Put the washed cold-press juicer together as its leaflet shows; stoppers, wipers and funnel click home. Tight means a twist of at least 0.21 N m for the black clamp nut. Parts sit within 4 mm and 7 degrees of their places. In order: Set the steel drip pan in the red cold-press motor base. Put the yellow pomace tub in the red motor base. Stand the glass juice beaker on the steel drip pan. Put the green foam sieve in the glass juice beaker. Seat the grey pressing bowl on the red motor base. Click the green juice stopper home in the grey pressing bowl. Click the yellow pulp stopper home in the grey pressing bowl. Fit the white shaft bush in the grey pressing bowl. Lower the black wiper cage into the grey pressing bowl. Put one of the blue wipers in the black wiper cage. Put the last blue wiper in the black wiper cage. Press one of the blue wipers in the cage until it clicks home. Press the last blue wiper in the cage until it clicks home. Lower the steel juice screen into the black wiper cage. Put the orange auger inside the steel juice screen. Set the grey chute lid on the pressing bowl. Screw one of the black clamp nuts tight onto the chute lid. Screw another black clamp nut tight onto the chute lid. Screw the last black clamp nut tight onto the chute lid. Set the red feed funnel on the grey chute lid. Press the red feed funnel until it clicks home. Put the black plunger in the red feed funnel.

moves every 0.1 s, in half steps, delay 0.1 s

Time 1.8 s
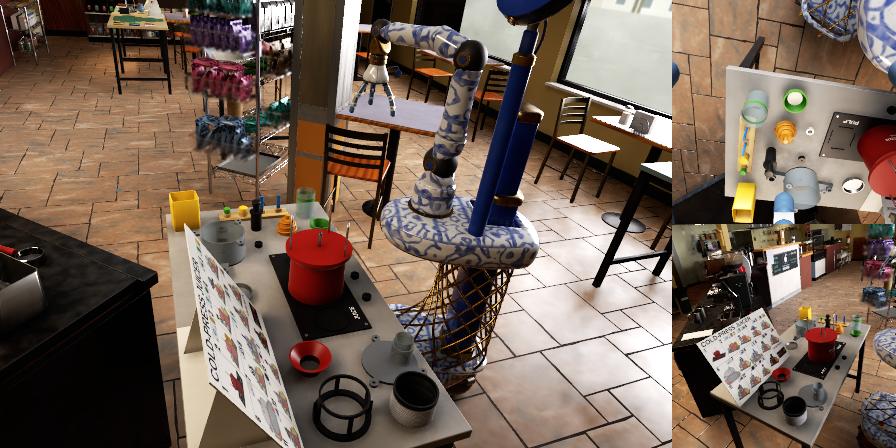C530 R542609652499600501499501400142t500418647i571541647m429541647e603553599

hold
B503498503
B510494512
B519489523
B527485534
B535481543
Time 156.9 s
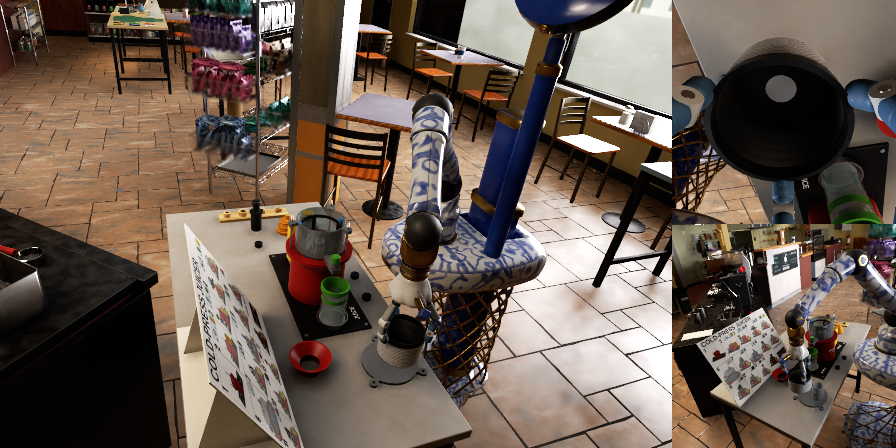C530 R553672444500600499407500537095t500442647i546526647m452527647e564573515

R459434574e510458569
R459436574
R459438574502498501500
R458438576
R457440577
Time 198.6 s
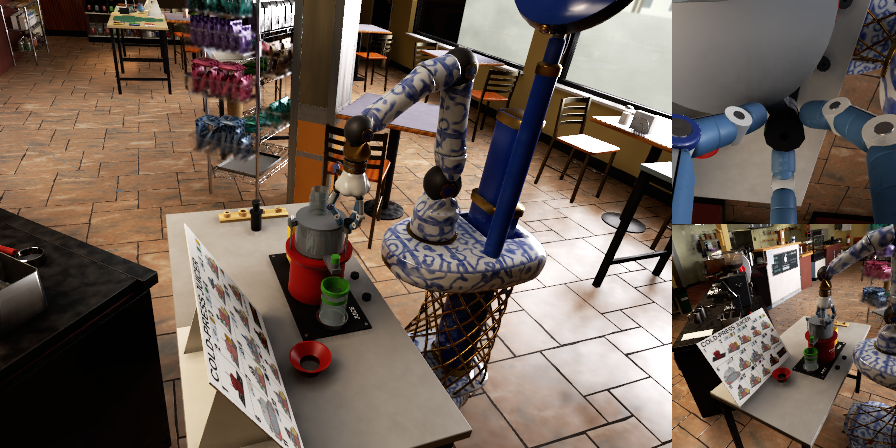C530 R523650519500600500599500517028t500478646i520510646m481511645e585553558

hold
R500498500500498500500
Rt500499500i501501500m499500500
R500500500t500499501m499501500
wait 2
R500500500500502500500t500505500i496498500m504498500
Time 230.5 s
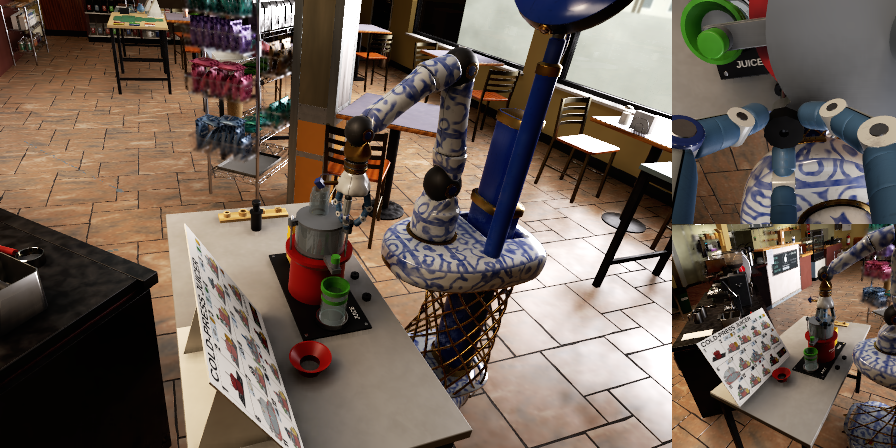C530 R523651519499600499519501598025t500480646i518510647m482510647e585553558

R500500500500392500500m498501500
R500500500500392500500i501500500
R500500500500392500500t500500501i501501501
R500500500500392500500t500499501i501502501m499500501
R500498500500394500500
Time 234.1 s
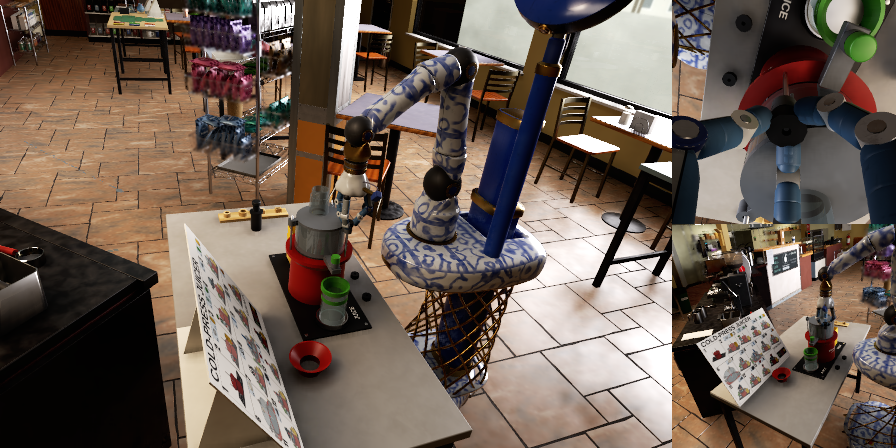C530 R522651519499600500401499486020t500482645i520505646m489510645e585553558

R501496496t500508497i488496495m509493495
R501494496t500499500i501500500m500501500
R501492496t500499500m499501500
R501490496t500499499i501501499m499500499
R500478497t500499499i502501500m500500499
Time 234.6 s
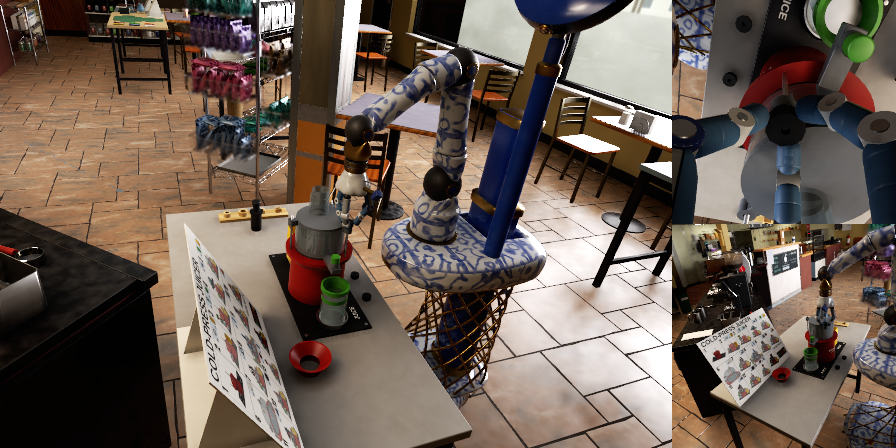C530 R523650519499600500401499486025t500480646i521505646m485513647e585553558

R498466499t500495500i504503500m496502499
R500462500t500494501i502505501m493502500
R500468500t500496501i501505501m493501501
R500480500i500505501m495500501
Ri500503500
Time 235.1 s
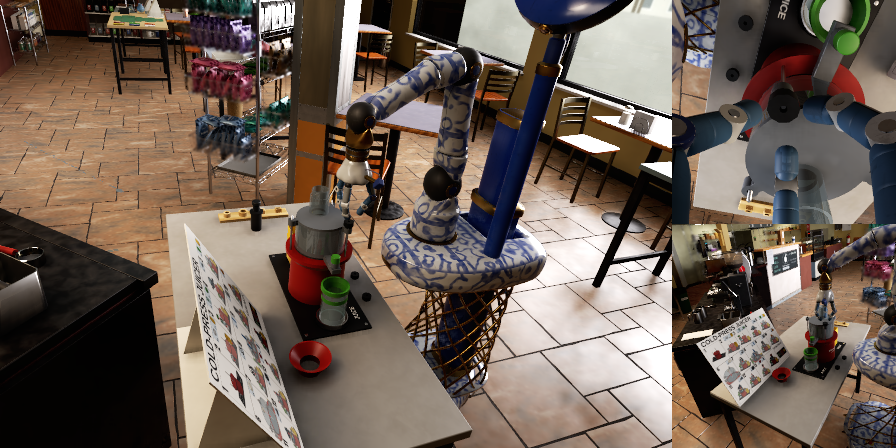C530 R523642519499600500401499486035t500474646i523511647m479514646e588553559

Rt500499500
hold
hold
B493503500
B482508500
B472513500
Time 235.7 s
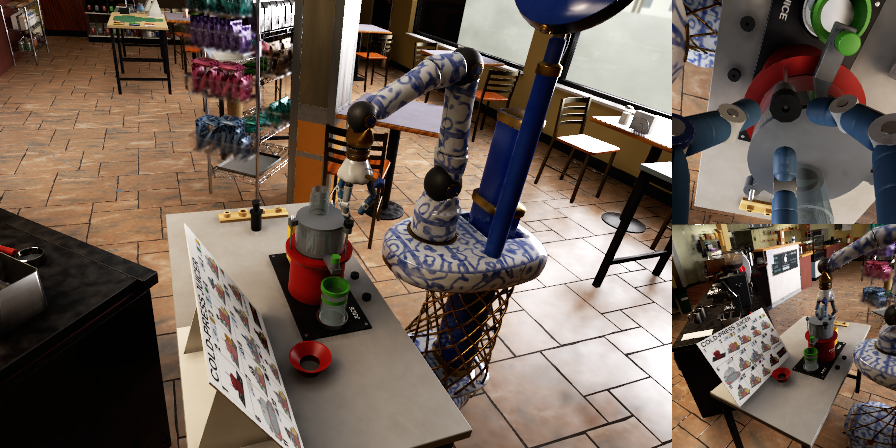C530 R526642519499600500401499486037t500473646i523513647m478514647e592553559

B465515500
B463516500
B466515500
B474512500
B485507500
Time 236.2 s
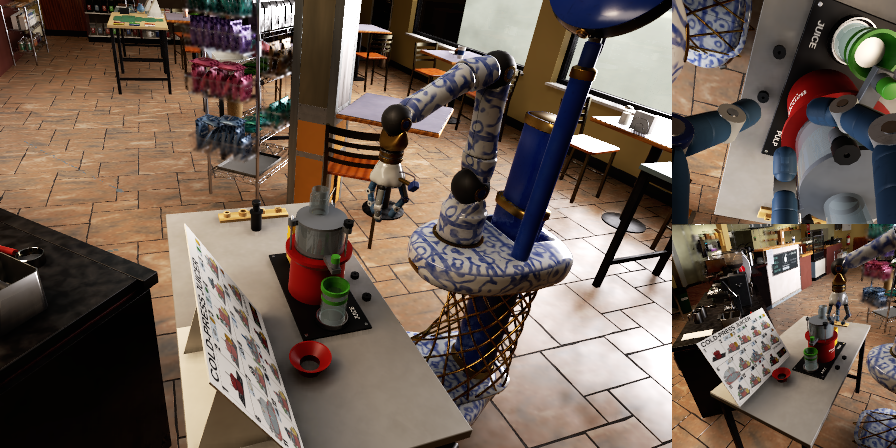C530 R546641517499600500401499486037t500473646i523513647m478514647e612552558

hold
hold
hold
hold
hold
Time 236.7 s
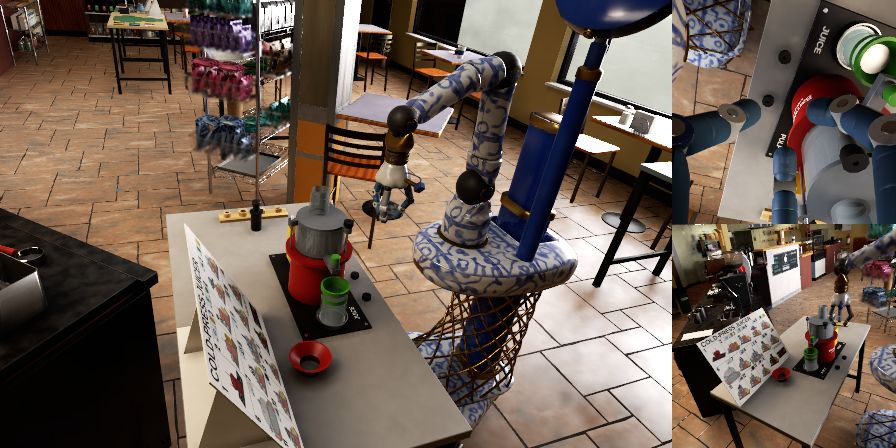C530 R547641517499600500401499486037t500473646i523513647m478514647e613552558

hold
R499524502500502500500t500495500i504503500m495502500
R496550505
R494572505500504500500
R494586505
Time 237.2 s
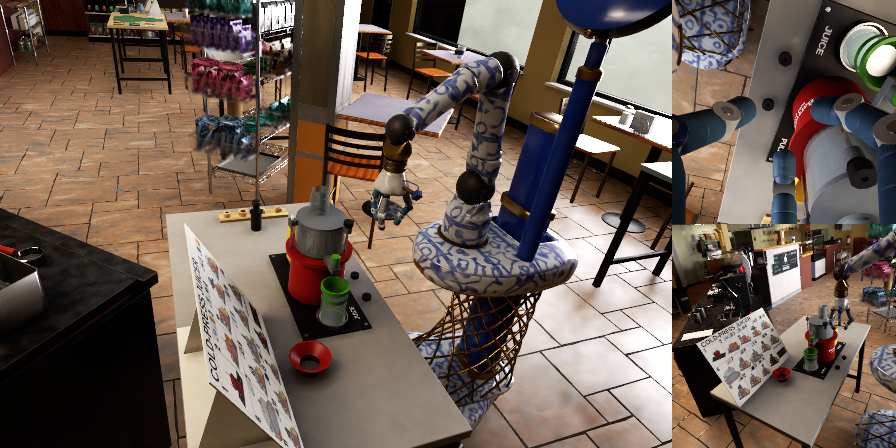C530 R546651518499600500401499488046t500469646i527515647m474515647e609553556

R493594507500504500500
R494596508
R494596508499504502500
R493596507
R493596507499504502500
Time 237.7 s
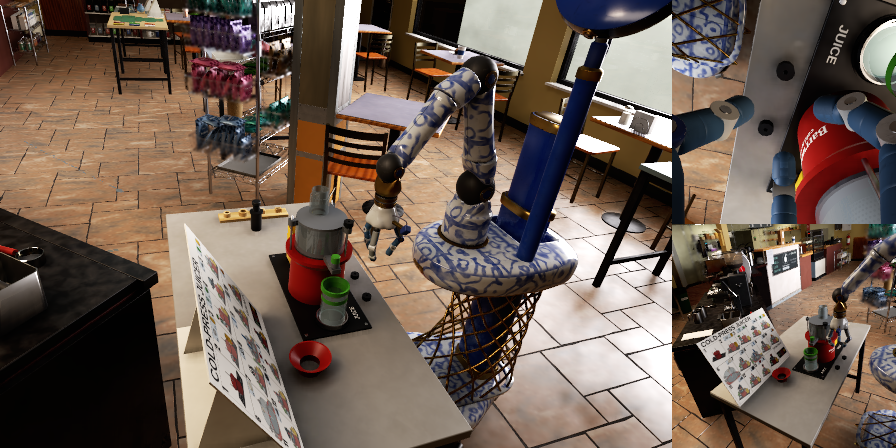C530 R544678519499600500400499491047t500468646i527516647m473516647e592557549

R494594508
R494594508500502500500
R494590505500504500500
R494574505499504502500
R496554505
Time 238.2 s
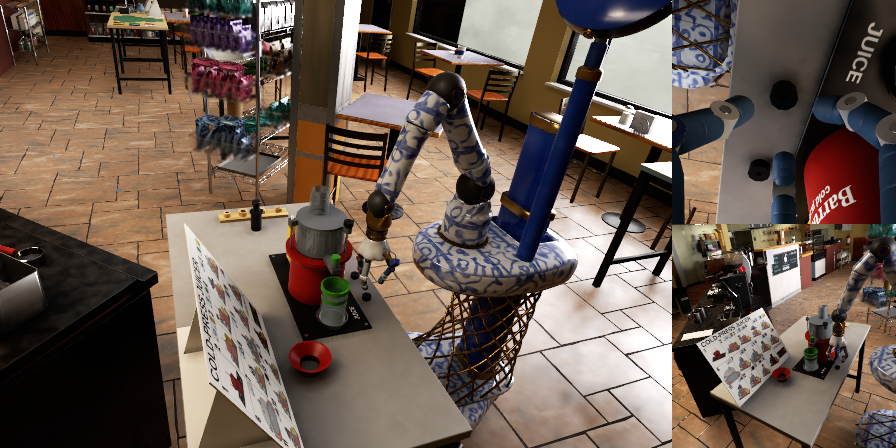C530 R542703521500600500400500494047t500468646i527516647m473516647e573568541

R499528504499502502500
R500508500
R500500500
hold
R500502500
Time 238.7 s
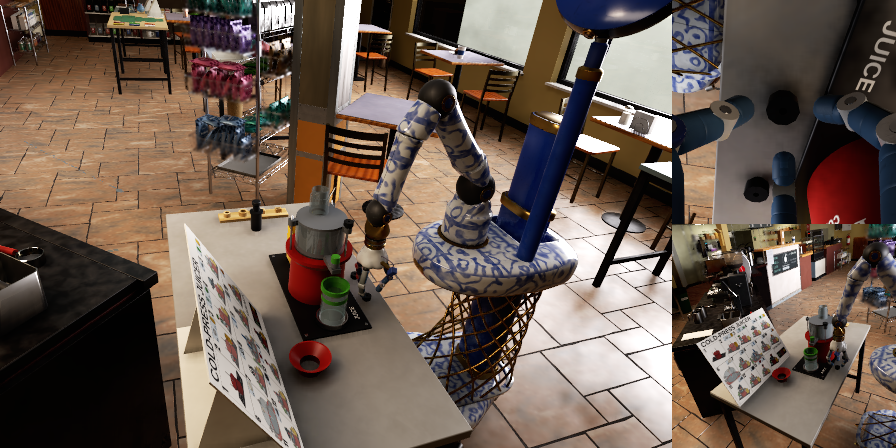C530 R542707522499600499400499495047t500468646i527516647m473516647e570570539

R500516500
R500530500
R500534500
R500530500
R500518500
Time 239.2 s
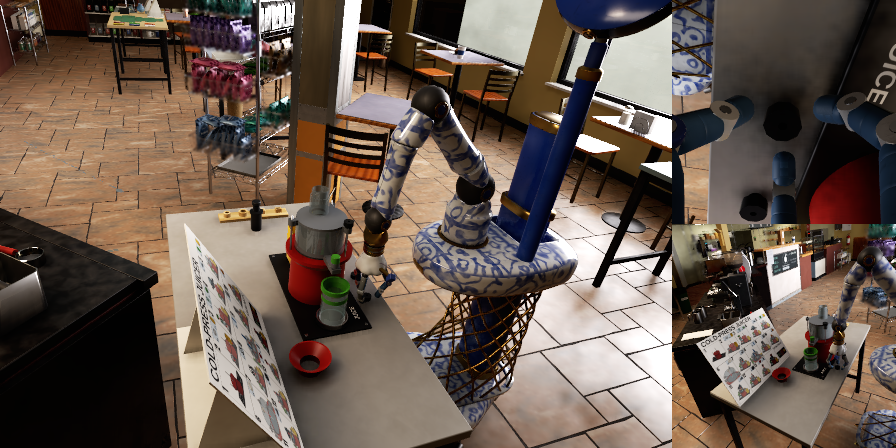C530 R542713522499600499400499495047t500468646i527516647m473516647e566574537

hold
hold
hold
Rt500504500i495497500m505497500
hold
Rt500504500
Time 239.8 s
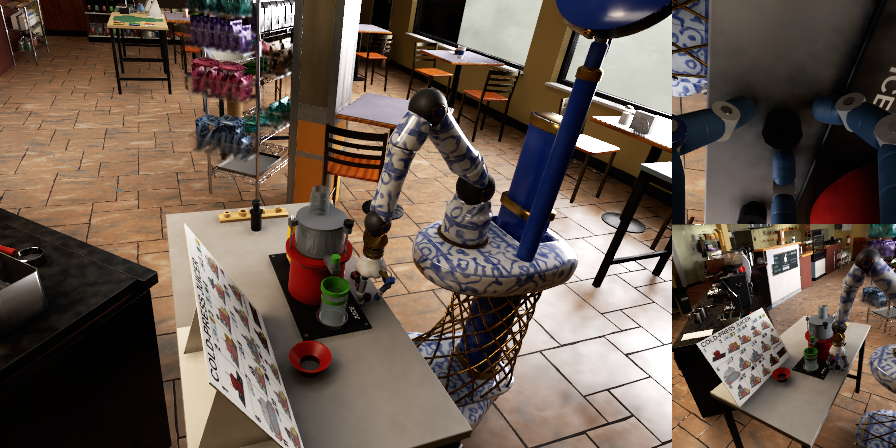C530 R542715522499600499400499495043t500470646i525515647m475514647e565575536

Rt500504500i495497500m505497500
Rt500504500i495497500m505497500
Rt500504500m505497500
Rt500504501i495497500m505497500
Rt500504501i495497500m505497500
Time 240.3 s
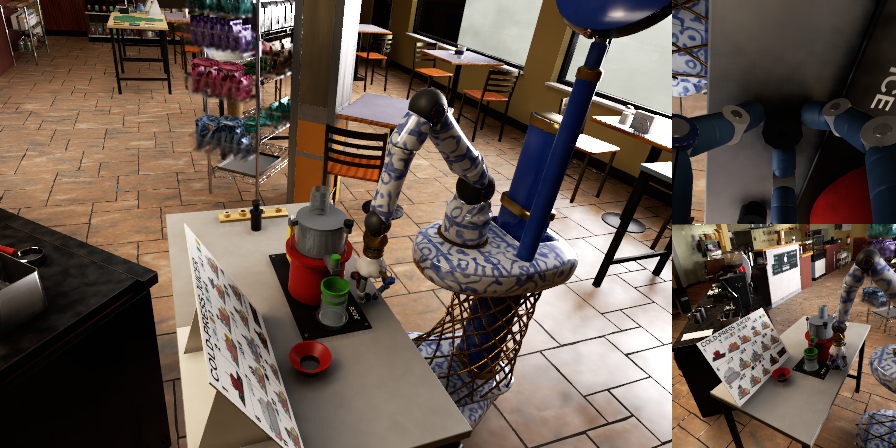C530 R542715522499600499400499495028t500476646i519511647m482510647e565575536

Rt500505500i495497500m505497500
Rt500502499i498499499m502499499
Rt500509495i488493493m512493493
Rt500517491i479488486m521488486
Rt500522488i474485481m526485481
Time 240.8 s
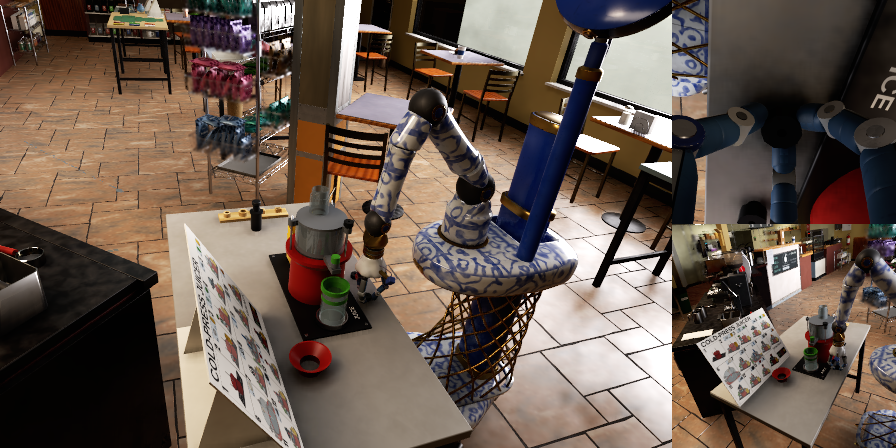C530 R542715522499600499400499495021t500480646i515509646m485509646e565575536

Rt500521489i475485483m525485482
R500486500m525485483
R500462500i476485484
R500438500m524485483
R500418500
